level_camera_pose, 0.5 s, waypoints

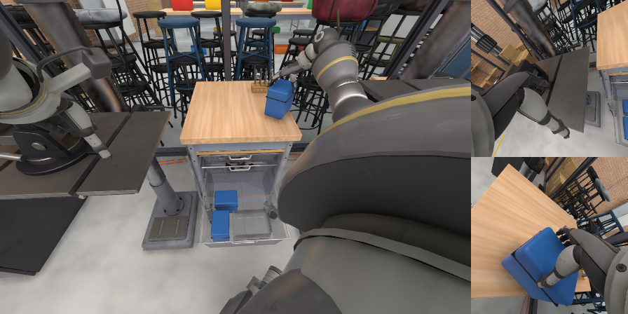R 208 300 666, 5 100 8, -92 2 38, 81, tips 6 1 104, 18 110 90, 2 100 101, -13 97 98, -26 106 69. L -246 185 212, 3 100 9, 70 4 -71, 81, tips 13 10 103, 18 -89 104, 3 -90 105, -11 -90 102, -24 -88 86. Head -48 47. Camera 1258, 0 73 68, 100 0 0
R552575416505600508408502538081t500500500i500500500m500500500r500500500l500500500 L438546303503600509570504429081t500500500i500500500m500500500r500500500l500500500 E500500

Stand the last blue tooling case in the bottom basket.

R515562386494600503406493533076t498531500i501501500m501482504r503479505 E500501
